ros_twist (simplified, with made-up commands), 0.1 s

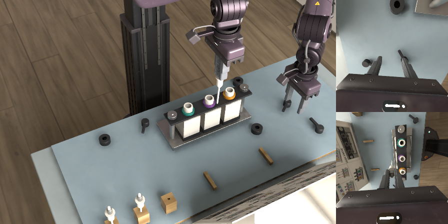R 478 -41 1135, 0 0 -100, -100 1 0, 12. L 515 223 925, 0 -1 -100, -100 0 0, 52. Base. Camera 1178 -545 1933, -60 30 -74, 45 89 -1

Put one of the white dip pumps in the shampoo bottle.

right_twist: {linear: {x: -0.118, y: 0.180, z: 0.020}, angular: {x: 0.00, y: 0.00, z: 0.00}}
right_gripper: {position: 0.000}
left_twist: {linear: {x: 0.000, y: 0.004, z: -0.001}, angular: {x: 0.00, y: 0.00, z: 0.00}}
left_gripper: {position: 0.052}
cmd_vel: {linear: {x: 0.000, y: 0.000}, angular: {z: 0.00}}
